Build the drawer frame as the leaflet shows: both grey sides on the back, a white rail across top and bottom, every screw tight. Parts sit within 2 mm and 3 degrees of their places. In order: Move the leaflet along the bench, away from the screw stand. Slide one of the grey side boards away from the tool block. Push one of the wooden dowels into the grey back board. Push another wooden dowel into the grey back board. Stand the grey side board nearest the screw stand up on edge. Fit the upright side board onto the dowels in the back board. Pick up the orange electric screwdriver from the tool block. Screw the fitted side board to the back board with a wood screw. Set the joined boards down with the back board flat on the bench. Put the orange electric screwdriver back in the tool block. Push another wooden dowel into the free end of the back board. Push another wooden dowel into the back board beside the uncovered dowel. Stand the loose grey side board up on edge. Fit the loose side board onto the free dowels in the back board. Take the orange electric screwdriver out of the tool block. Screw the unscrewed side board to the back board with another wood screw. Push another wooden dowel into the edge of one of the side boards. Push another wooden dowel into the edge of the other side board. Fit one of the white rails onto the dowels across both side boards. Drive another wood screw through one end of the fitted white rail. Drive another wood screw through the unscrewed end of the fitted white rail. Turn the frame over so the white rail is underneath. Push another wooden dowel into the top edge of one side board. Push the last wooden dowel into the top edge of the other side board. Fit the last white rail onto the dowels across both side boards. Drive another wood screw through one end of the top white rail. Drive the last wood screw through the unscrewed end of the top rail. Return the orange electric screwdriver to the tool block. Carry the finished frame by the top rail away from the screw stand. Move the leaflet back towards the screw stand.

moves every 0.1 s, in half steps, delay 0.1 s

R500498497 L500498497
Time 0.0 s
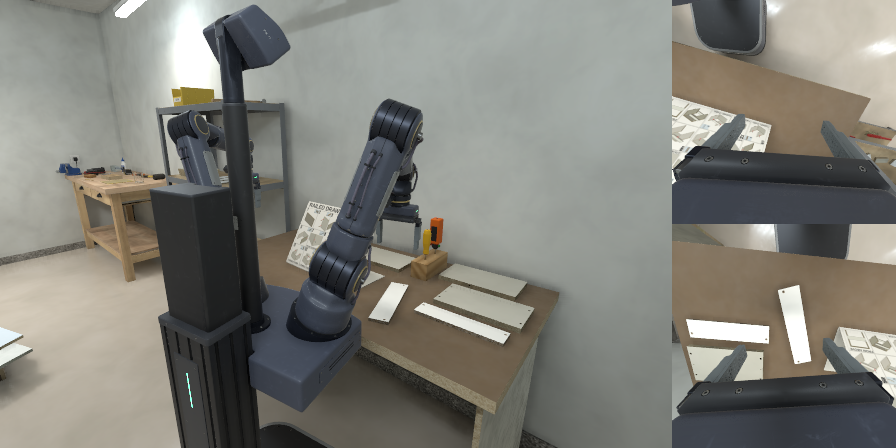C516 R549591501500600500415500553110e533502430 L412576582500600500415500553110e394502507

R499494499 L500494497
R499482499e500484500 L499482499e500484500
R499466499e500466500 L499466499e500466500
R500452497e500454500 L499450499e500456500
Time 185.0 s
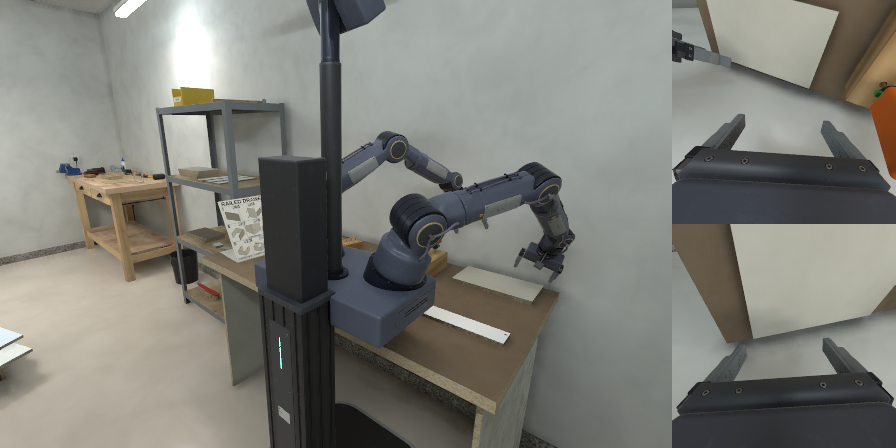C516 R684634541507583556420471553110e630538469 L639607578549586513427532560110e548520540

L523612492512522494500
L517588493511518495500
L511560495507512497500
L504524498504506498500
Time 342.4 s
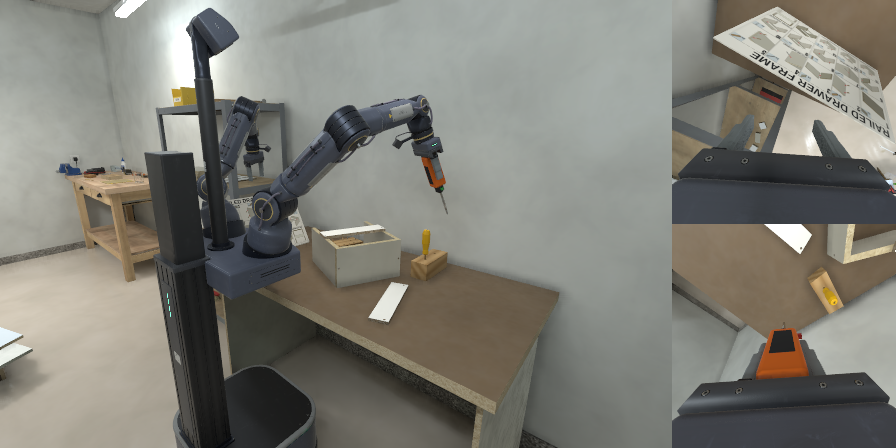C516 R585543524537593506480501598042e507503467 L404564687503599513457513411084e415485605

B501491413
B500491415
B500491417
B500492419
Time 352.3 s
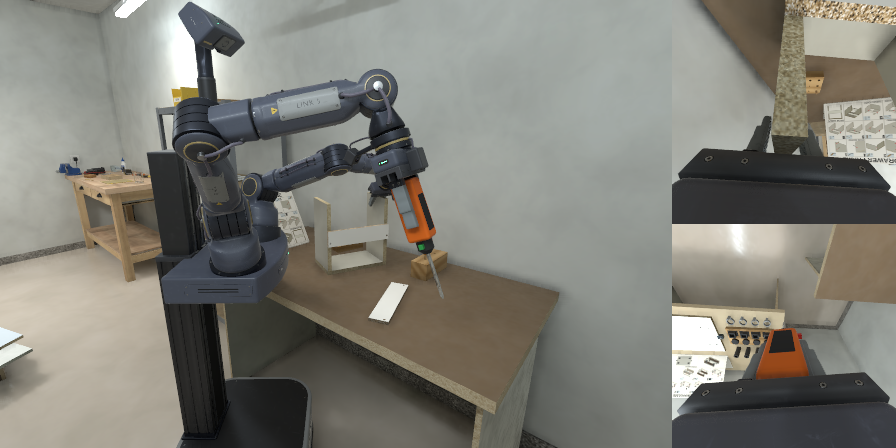C516 R538543392531593479554501584042e442503406 L545586626476577560407500462036e502528540

L495506507455500481500
L495508505442500478500
L497506505435500475500e482432608
L498506502433500474500
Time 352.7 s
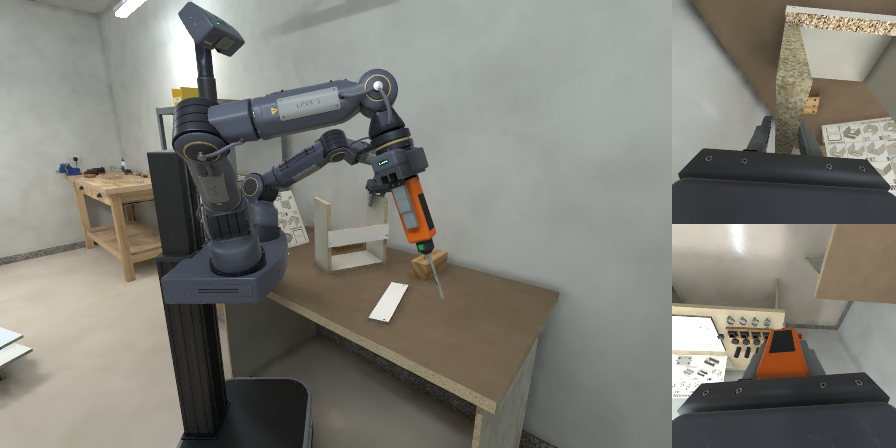C516 R538543392531593479554501584042e442503406 L544588627486593534407500462036e499515553

L498502500433500474500
L498498500433500474500
L498496502433500474500
L498496502433500474500e488516613
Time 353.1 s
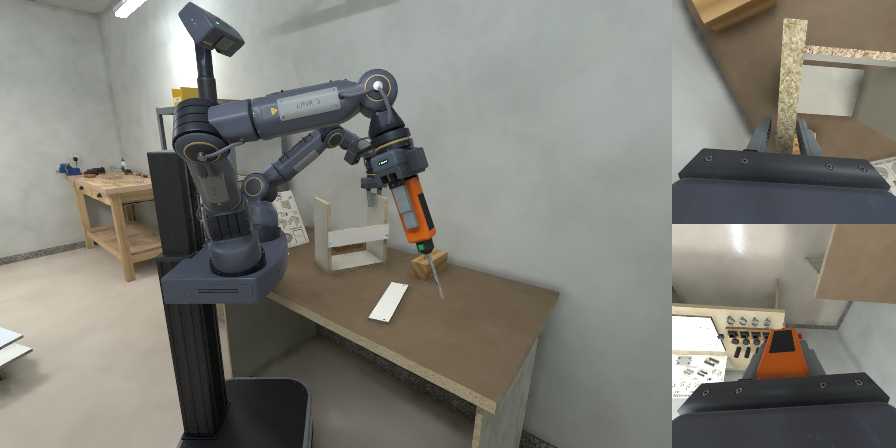C516 R538543392531593479554501584042e442503405 L544589627505599486407500462036e494506578

L497494503435500473500
L497494503442500476500
L497492503453500482500
L497494503469500488464
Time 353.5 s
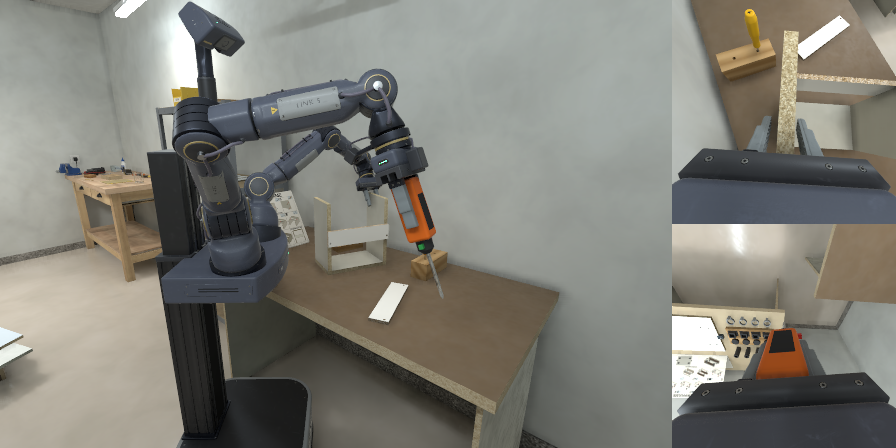C516 R538543392531593479554501584042e442503405 L544587627523580444407500463036e491510600

L498496500484500493500
hold
hold
hold
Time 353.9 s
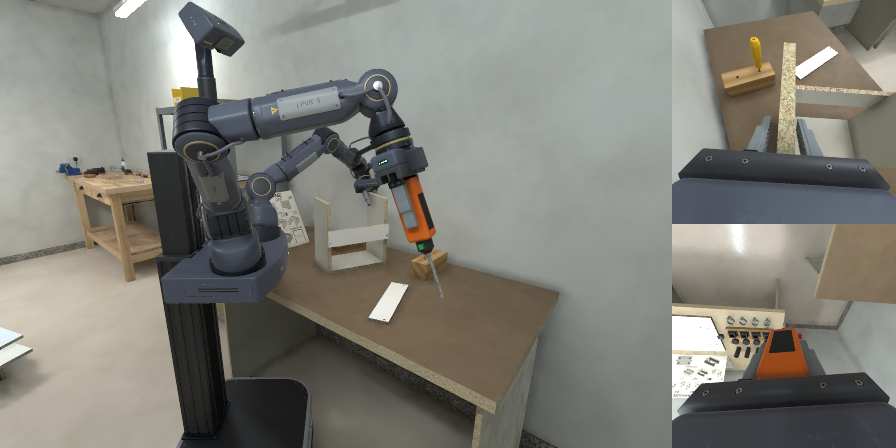C516 R538543392531593479554501584042e442503405 L544587628527569433407500463036e490514606

hold
hold
hold
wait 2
L505492476511500504500
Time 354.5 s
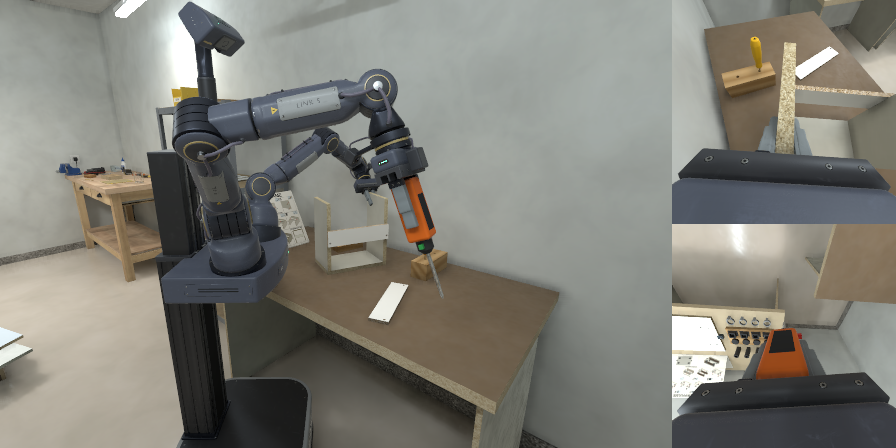C516 R538543392531593479554501584042e442503405 L544587628527570433407500462017e490514606

L516486452523500509500
L527480425534502513500e506450403
L532482411538502514500e505456389
L535490405540502516500e503464383
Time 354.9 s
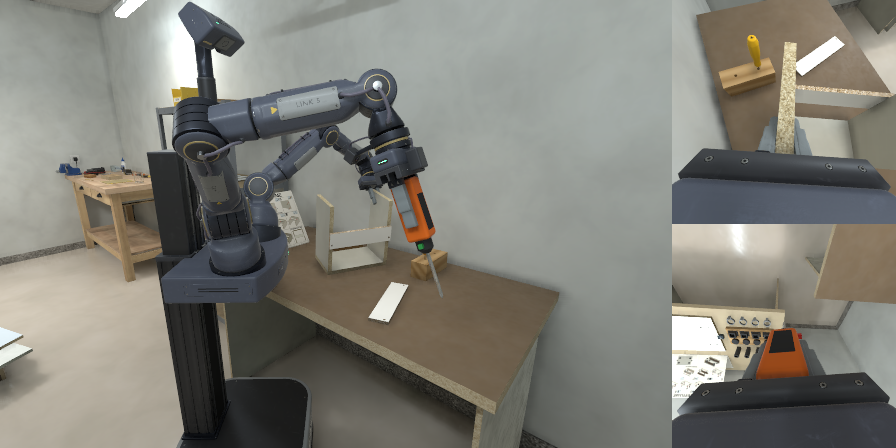C516 R538543393531593478554501584042e442503405 L549583617522581446408500462017e491507596

L535496405538502516500e504478387
L533506407538502514500e507496390
L533514407536502515500e511512391
L533522407538502514500e516528392
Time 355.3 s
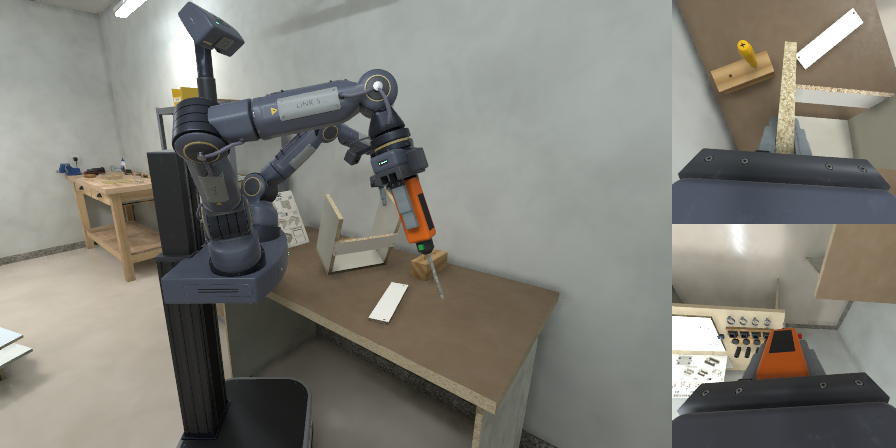C516 R538543392531593479554501584042e442503405 L557582597512595472408500462017e491501571

L532528411536502515500e517542398
L530536412536502515500
L527542418534504513500
L523550427534504513500
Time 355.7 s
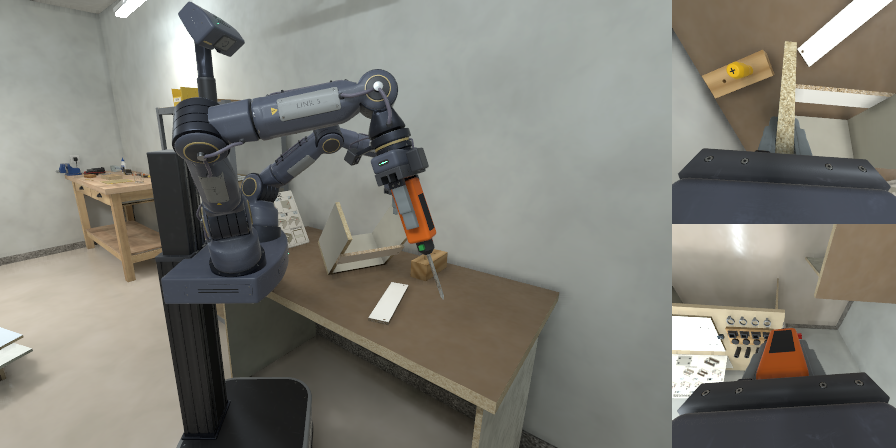C516 R538543392531593479554501584042e442503405 L564587579500600501408500461017e495509549

L520556440534504513500
L506560482531502512500
L491562523529504512500
L481558553524504509500
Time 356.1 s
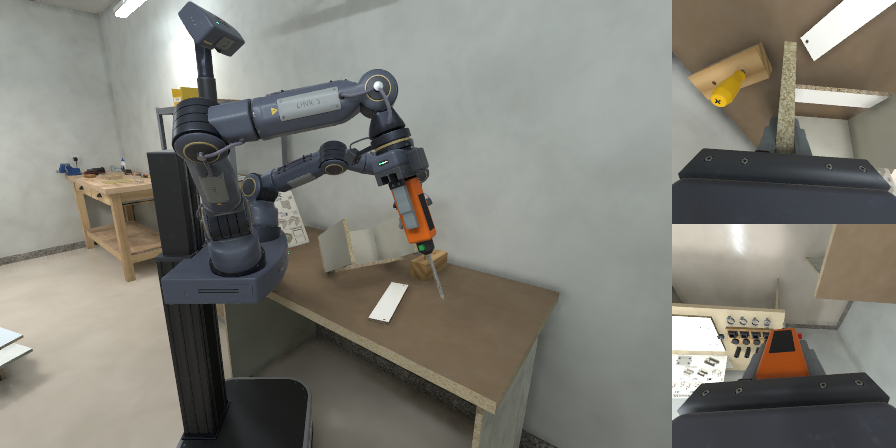C516 R538543392531593479554501584042e442503406 L567598570488595529408500460017e499526535

L477552562520504508500
L479546556516502507500
L482542541513502505500e509540492
L487542527513502505500
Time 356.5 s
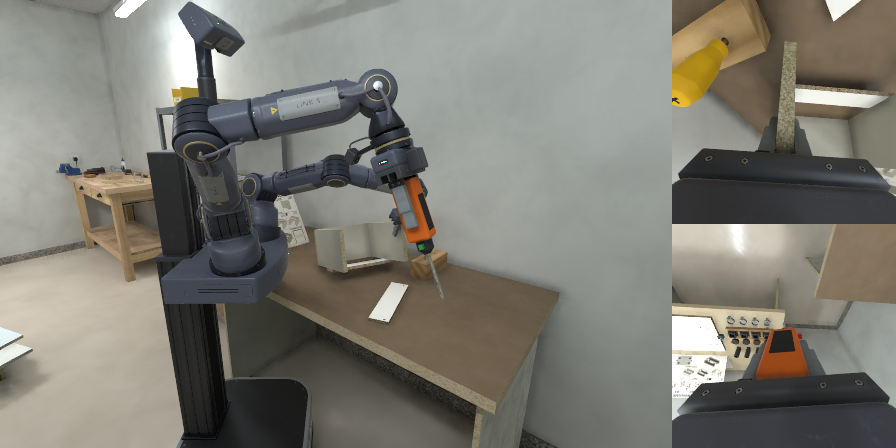C516 R538543392531593479554501584042e442503406 L563609581481586547407500462017e501536532

L491544523513502505500
L496540511511502504500
L502534498509502504500
L503520493
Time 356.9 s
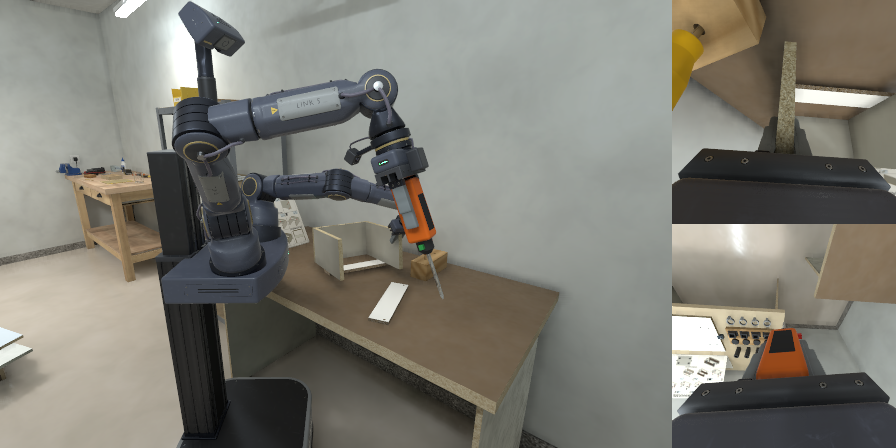C516 R538543392531593479554501584042e442502406 L561618585476578558408500461017e503547531

hold
L500506500
hold
L498500502500500500500
